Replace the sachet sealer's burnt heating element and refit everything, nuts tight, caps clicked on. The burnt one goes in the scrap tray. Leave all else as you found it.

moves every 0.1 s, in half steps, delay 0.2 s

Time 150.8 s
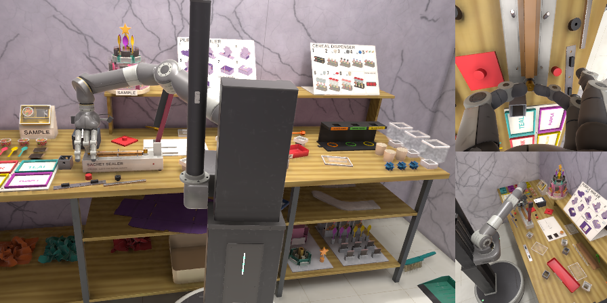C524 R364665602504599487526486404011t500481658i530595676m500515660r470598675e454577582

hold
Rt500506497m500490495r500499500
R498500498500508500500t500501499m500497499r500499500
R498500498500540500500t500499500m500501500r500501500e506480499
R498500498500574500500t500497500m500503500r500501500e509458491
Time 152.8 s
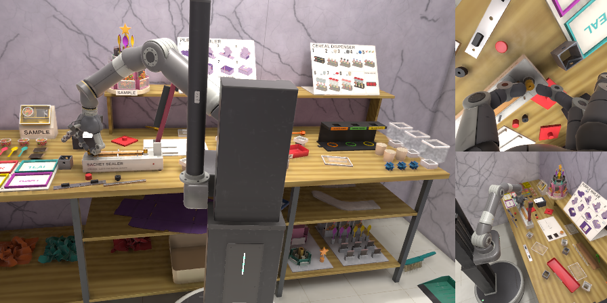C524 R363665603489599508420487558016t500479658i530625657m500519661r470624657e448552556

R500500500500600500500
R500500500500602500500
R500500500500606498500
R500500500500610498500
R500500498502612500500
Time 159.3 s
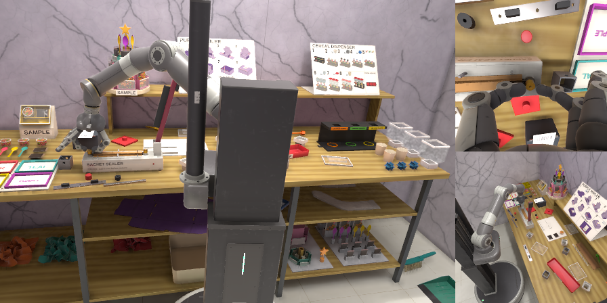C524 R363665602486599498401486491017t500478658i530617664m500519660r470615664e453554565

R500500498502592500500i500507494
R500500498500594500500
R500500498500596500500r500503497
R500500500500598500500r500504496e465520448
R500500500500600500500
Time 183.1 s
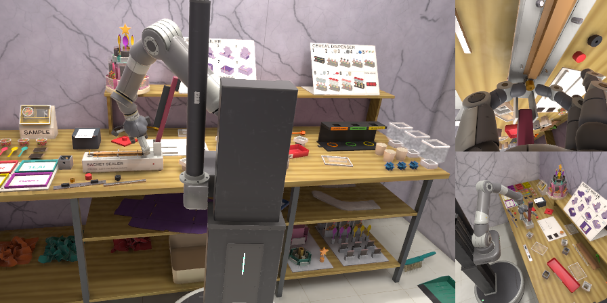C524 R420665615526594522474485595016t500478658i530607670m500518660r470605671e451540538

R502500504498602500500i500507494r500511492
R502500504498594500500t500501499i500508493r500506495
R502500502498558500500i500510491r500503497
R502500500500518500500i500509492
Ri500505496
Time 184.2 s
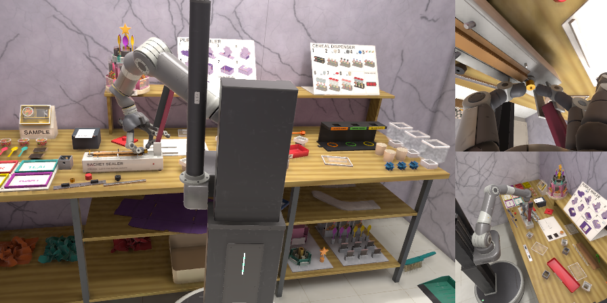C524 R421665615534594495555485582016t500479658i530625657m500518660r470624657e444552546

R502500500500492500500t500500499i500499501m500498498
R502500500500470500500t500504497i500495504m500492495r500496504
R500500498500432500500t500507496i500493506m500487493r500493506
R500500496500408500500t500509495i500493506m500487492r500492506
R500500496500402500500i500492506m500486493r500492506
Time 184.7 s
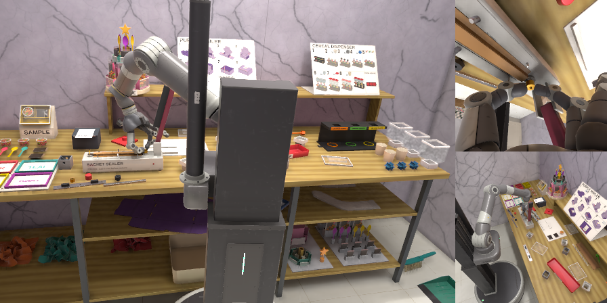C524 R420665615534594499545485588011t500481658i530624658m500515660r470624658e445551545

R502500496500400500500t500509495i500492506r500492506e532448469
R502500496500400500500i500492506r500492505
R502500496500400500500i500492505r500492505
R504500498500400500500i500492505r500492505
R502500498500424500500i500493504r500492505
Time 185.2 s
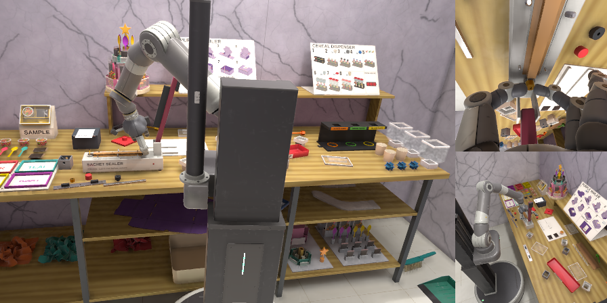C524 R420665615519594529447485583010t500481658i530611668m500515660r470609668e456534537

R500500498500466500500i500492504r500492505
Rr500493504
Ri500495503
Ri500495502r500498501
Rt500505497i500498501m500493496r500500499
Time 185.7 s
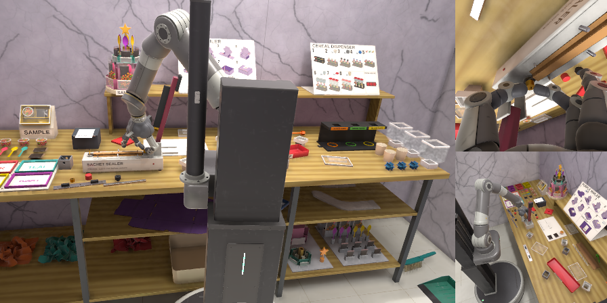C524 R420665614504594534416485551010t500481658i530599674m500514660r470598675e462529539

Rt500501500i500502499m500499500r500502499
R498500500500524500500t500498500i500504498m500502500r500502499
R498502502500566500500t500497500m500503500
R498502504500596500500t500496500m500503500
R498500504500604500500t500499500i500510495m500503500r500510495
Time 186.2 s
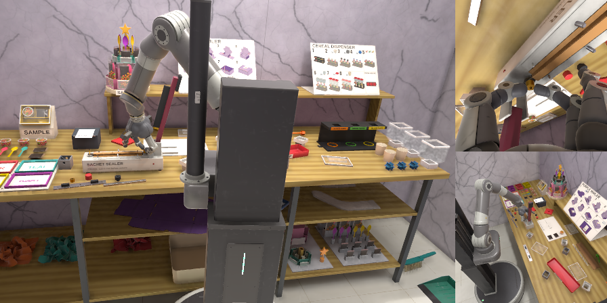C524 R420665614512594532430485570013t500480658i530599674m500516660r470599675e458532538

R499498506500604500500i500516490r500516490
R499500506500602500500i500516489r500515490
R502502504500602500500i500513490r500512491
R504500504498602500500i500510492r500511491
R504500502498578500500i500507495r500508493
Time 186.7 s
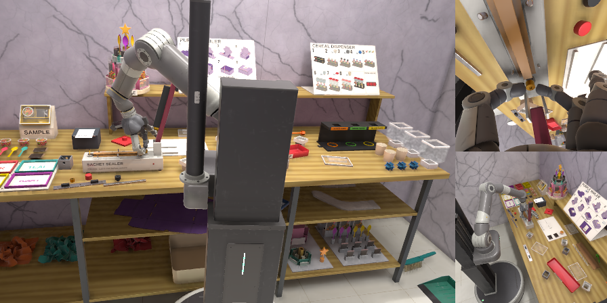C524 R420665615533594511513484598017t500479658i530615664m500519660r470614665e447545540

R502500502500536500500i500504497
Rr500503498
R500498498
hold
R502500500498498500500t500505500m500495500
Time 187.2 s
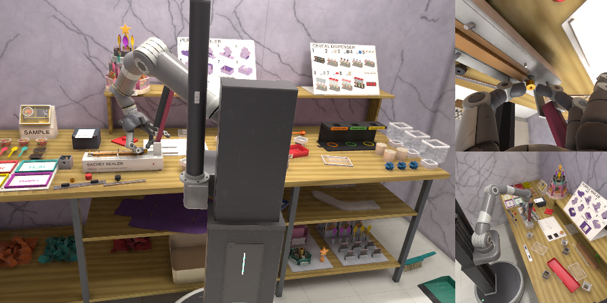C524 R420665615534594495556485582017t500479658i530625657m500519660r470625657e444552546

R502500500498496500500
R500500500500494500500t500505500m500495500
R500500500502492500500t500499500m500498500
R500500500500470500500t500502498i500499501m500494497r500499501
R500500498500432500500t500505496i500495504m500489493r500495504e507474469
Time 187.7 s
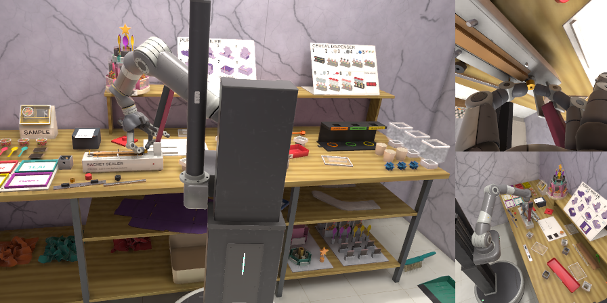C524 R420665615534594495553485584010t500482659i530624657m500516661r470625657e444552546

R500500496500408500500t500508495i500491507m500486491r500491508
R500500496500402500500t500509495i500492506
R500500496500400500500t500510495i500492506m500485491r500492506
R502500496500400500500i500492505r500492506
R502500496500402500500i500492505r500492506
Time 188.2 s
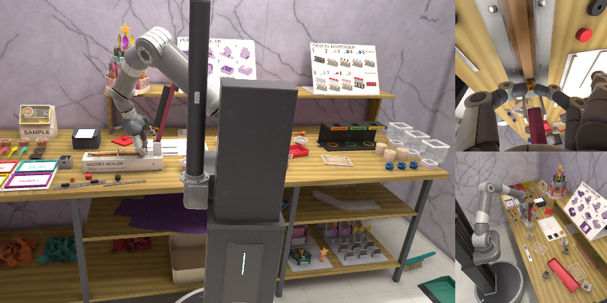C524 R420665615528594519482485597010t500481658i530616664m500514660r470617664e448543539

R502500496500402500500i500492505r500492505
R500500496500424500500i500492505r500497502
R498500498500466500500t500509495i500492505r500499501
R498500498500494500500i500492504r500498501
Rr500499500
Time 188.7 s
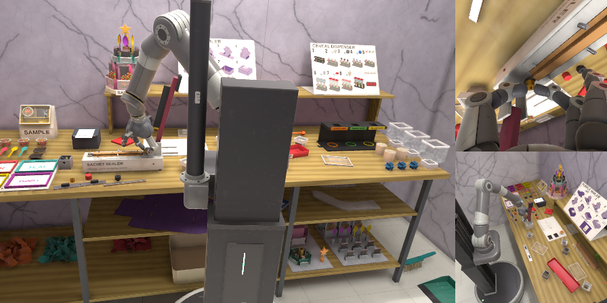C524 R420665614504594534416485552010t500482658i530602673m500515661r470608671e462529539

hold
R498500500500502500500t500505498i500501500m500492496r500505497
Rt500499500i500502499m500499500r500505497
R498500500500524500500t500498500i500502499m500502500
R496500502500568500500t500497500m500503500
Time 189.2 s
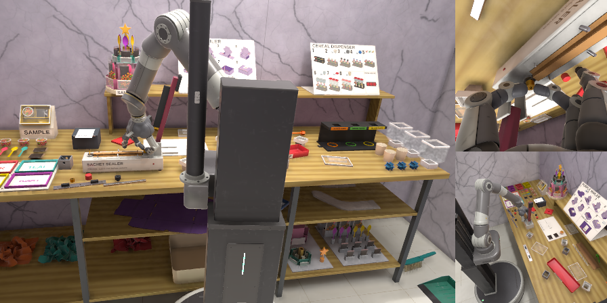C524 R420665614504594534415485551010t500482658i530598675m500515661r470602674e462529539

R496500504500598500500t500497500m500504500
R497500506500604500500i500510495r500509494
R501500506500604500500i500516490r500515489
R502500504500604500500t500501500i500516489m500501499r500511492
R500502504500602500500i500514490m500500499r500513489e463560526
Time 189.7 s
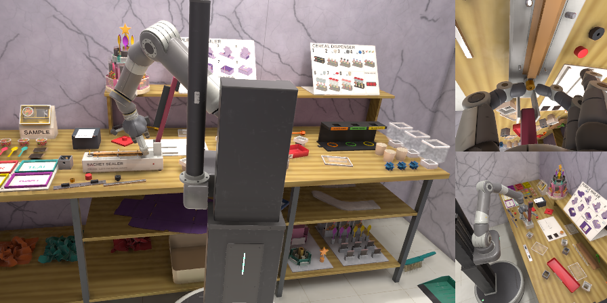C524 R420665615526594522473485595017t500479658i530605672m500519661r470607671e452538537

R502502504500602500500i500511492r500512490
R502500504500578500500i500507494
R502498502498536500500
Ri500503497
Rr500505496
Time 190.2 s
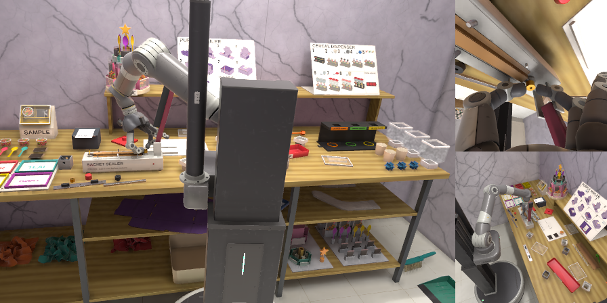C524 R421665615534594494556485582016t500479658i530621660m500519660r470620661e443553546

hold
R502500500500498500500t500505500i500503497m500495500r500503497
R502500500500496500500
R500500500500494500500t500505500m500495500
R500500502500492500500t500499500m500498500
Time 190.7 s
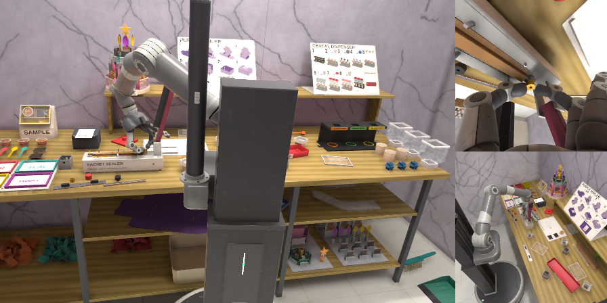C524 R421665615534594494555485582012t500481658i530622660m500516660r470624657e444553546

R502500500500470500500t500502498i500503498m500494497r500498502
R500502498500432500500t500506496i500499501m500489494r500493506
R500500496500408500500t500509494i500494505m500486491r500493506
R500500496502402500500t500509495i500492506r500492506
R500500496500400500500t500510495i500491507m500485492r500492506
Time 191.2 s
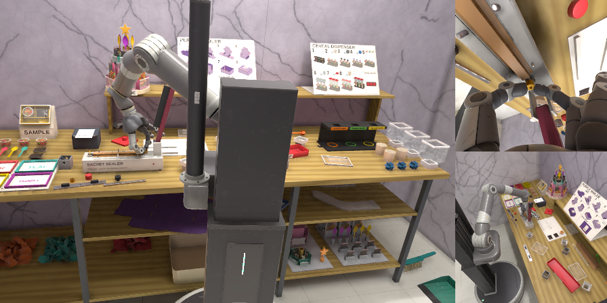C524 R420665615534594507520485597010t500481658i530621660m500515661r470621661e445549543

R500500496500400500500i500493505r500492506
R502500496500402500500i500492505r500492505
R502500496500402500500i500495503r500492505
R500500498500424500500i500494503m500485491r500492505
R498500498500466500500i500494503r500492505
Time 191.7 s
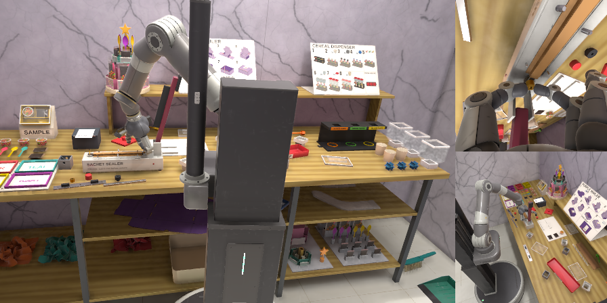C524 R420665615513594532431485571010t500482658i530608670m500515661r470608669e456534537

Ri500494503r500493503
Ri500494503r500496502
Ri500494503r500497501
Rt500505498i500499501m500492496r500500501
R498500498500500500500t500500499i500503498m500499500r500501500
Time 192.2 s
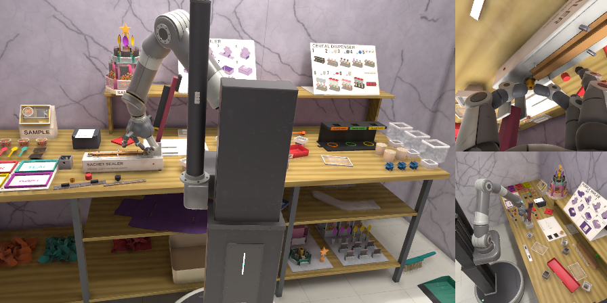C524 R420665614504594534416485552010t500482658i530598675m500515661r470598675e463529539

R498500500500524500500t500498500i500504498m500502500
R498502502500568500500t500497500m500503500
R498502504500598500500t500496500m500504500e438552481
R497500506500606500500t500498500i500509495r500510494
R499498506500604500500i500515490m500502500r500514491
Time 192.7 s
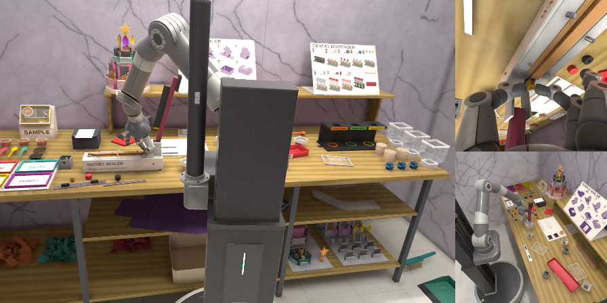C524 R420665614518594529446485583015t500479658i530602673m500517661r470599675e455535536

R502500504500602500500i500515490m500501499r500515490
R502502504500602500500i500513490m500500499r500514490
R502500504500602500500i500509493r500512491
R502500504500578500500t500501500i500506495r500508493
R502500502498536500500r500504496
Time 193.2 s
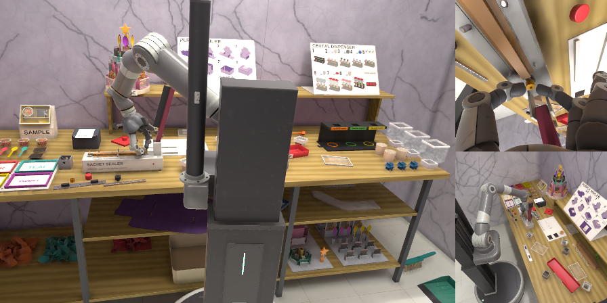C524 R420665615534594504532484593017t500478658i530620661m500519660r470618663e445548541

Ri500501499r500502498
R500500498r500503497
Rr500503497
Rr500505496
Rt500504500m500496500r500505496
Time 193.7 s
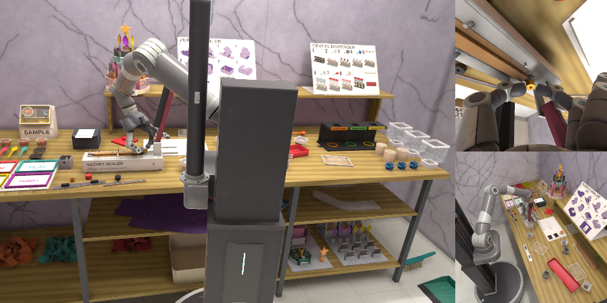C524 R421665615534594494555485582016t500479658i530623658m500519660r470620661e443553546

R502500500500498500500t500505500m500495500
R502500500500496500500t500505500m500495500
R500500500500494500500t500499500m500495500
R502500500500484500500t500501498m500497498
R500500498500452500500t500504497i500498501m500492495r500497503
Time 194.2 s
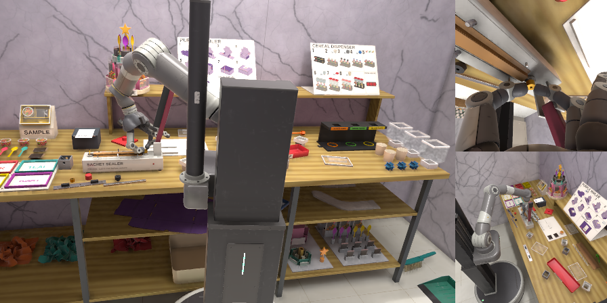C524 R421665615534594495553485583010t500482659i530623659m500515661r470624657e444553545

R498500496500418500500t500509495i500494505m500488492r500493506
R498498496500402500500i500492506m500486492r500493506
R500498496500400500500t500510495i500494505r500492506
R500500496500400500500i500496503r500492506e537444472
R500500496500400500500i500498501r500492506
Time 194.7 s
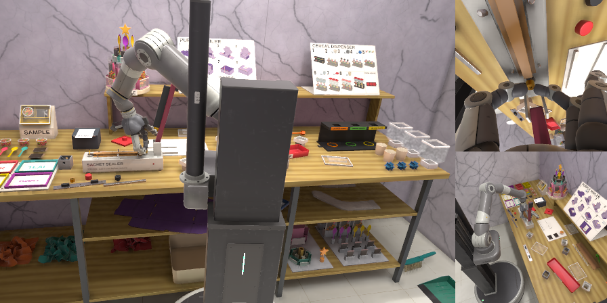C524 R421665615530594516492485599010t500481658i530612667m500515660r470618663e447545540

R500500496500400500500m500485491r500492505
R500500496500408500500i500498501r500493505
R498500496500446500500i500495503r500494503
R498500498500484500500
Ri500495503r500499501
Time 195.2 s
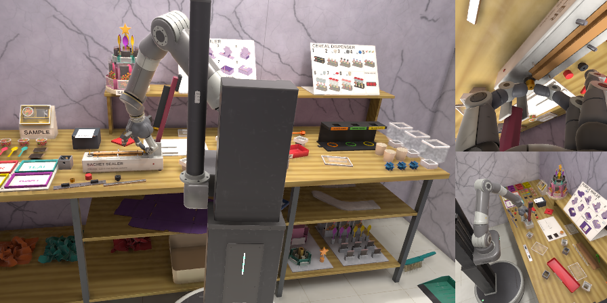C524 R421665615506594534417485554010t500482658i530608670m500515661r470607671e460530538

Ri500496502r500495502
Rt500507496i500498501m500488493r500495502
R496500498500502500500t500502499i500501499m500496498r500499500
R496500498500508500500t500499500i500503499m500501500r500504498
R496500500500546502500t500498500m500502500
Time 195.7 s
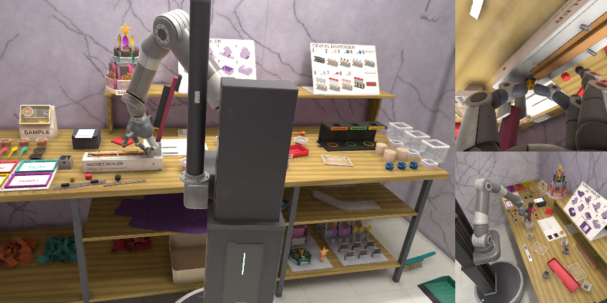C524 R421665615505594535416485551010t500482658i530602673m500515661r470599674e462529538

R496500502500586502500t500496500m500504500
R498500504500602500500t500497500i500502499m500504500r500503498
R499500506500606500500t500499500i500510493r500511493
R501500506500604500500r500515490
R501502506500602500500i500515489r500515489
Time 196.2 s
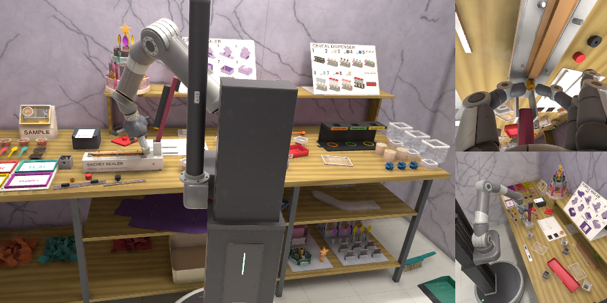C524 R420665614524594525464485592017t500479658i530606672m500519661r470605672e453537536

R502500504500602500500m500500499r500510492
R502500504498596500500i500508493m500499499r500507494e478550536
R502500502498558500500
Ri500505496
hold
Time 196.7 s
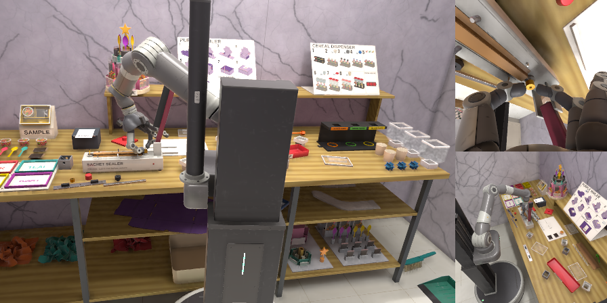C524 R421665615534594496553484583017t500479658i530620661m500519660r470623659e443552544

Rr500501499
Rt500504500m500496500
Rt500505500m500495500
R502500500500496500500t500505500m500495500
R500500500500492500500t500499500m500495500
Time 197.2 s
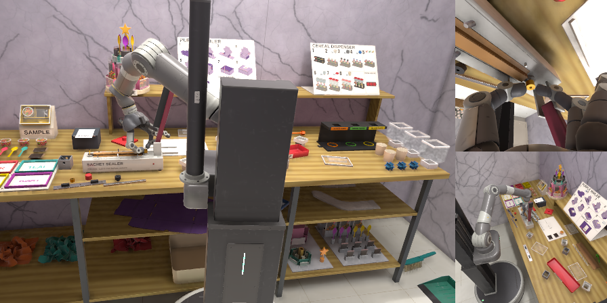C524 R421665615534594495555485582013t500480658i530625657m500517660r470625657e443553545

R502500500500486500500t500501498i500499501m500497498r500499501
R500500498500452500500t500505497i500495504m500492495r500494505
R500500496500418500500t500509495i500493506m500488492r500493506
R500500496500402500500i500493506m500487492r500492506
R500500496500400500500t500510495i500492506m500485492r500492506
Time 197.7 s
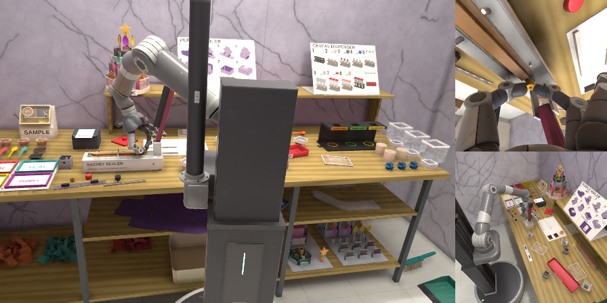C524 R421665615534594504530485594010t500481658i530622659m500514660r470621660e444551543

R500500496500400500500i500492506r500492506
R500500496500400500500i500492506r500492505
R500500496500402500500i500492505r500492505
R500500496500410500500i500492505r500492505
R500500496500444500500m500485491r500492505
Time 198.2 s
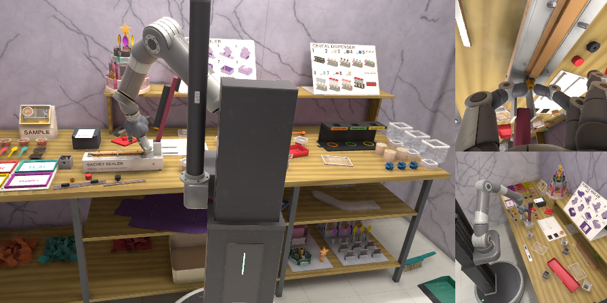C524 R420665615513594532431485571010t500482658i530609669m500515660r470608669e457532537

R498500498i500494503r500492505
hold
R496500498500502500500i500496502
Rt500507496i500498501m500488493r500499500
Rt500502499i500501500m500496498r500501499
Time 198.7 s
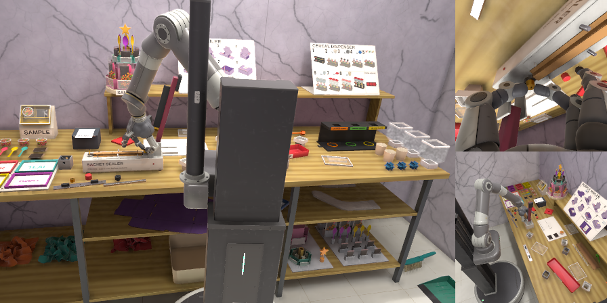C524 R421665614504594535415485551010t500482658i530600674m500515661r470598676e462529539

R496500498500510500500t500499500i500502499m500501500
R496500500500546500500t500498500m500502500
R496500502500586500500t500496500m500504500r500501500
R497502506500602500500t500497500i500505497m500504500r500505497e439558487
R499500506500606500500i500513491m500502500r500515491
R501500506500604500500i500516489r500516490
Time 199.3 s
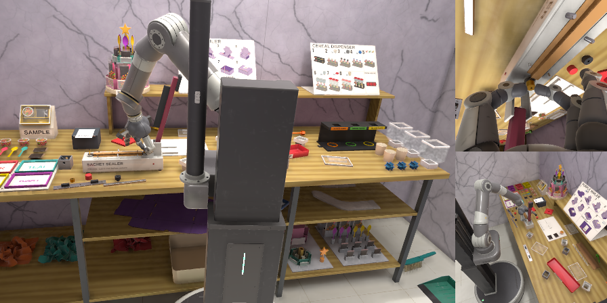C524 R420665614518594529445485582015t500479658i530602673m500517661r470600674e453537536

R501500506500602500500i500515489m500500499r500516489
R502500504500602500500t500500499i500510493r500511491
R502500502500596500500t500501500i500507495r500507493
R502500502500558500500r500504496
Ri500501498
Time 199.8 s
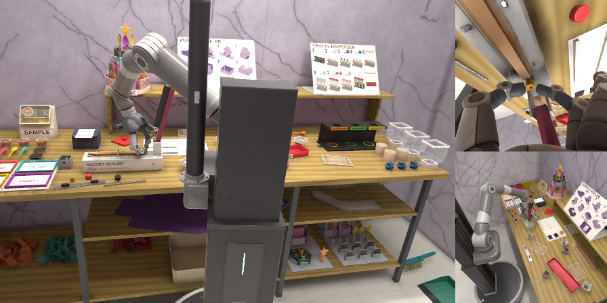C524 R421665615534594504532484593017t500478658i530621660m500519660r470620661e444550541

hold
Ri500503497
Rt500504500i500504496m500496500
Rt500505500m500495500
R500500500500496500500t500505500m500495500
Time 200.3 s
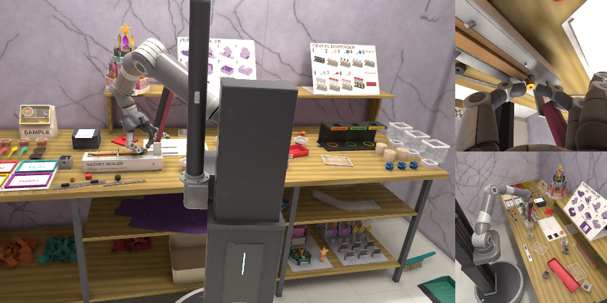C524 R421665615534594495555484582016t500479658i530621661m500519660r470620661e443553545

R500500500500494500500t500499499m500495500
R502502500500486500500t500501498i500504496m500497498
R500502498500452500500t500505497i500501499m500492495r500502499
R500500496500416500500t500509495i500498502m500488492r500498502
R500498496500402500500i500495504m500487492r500494505
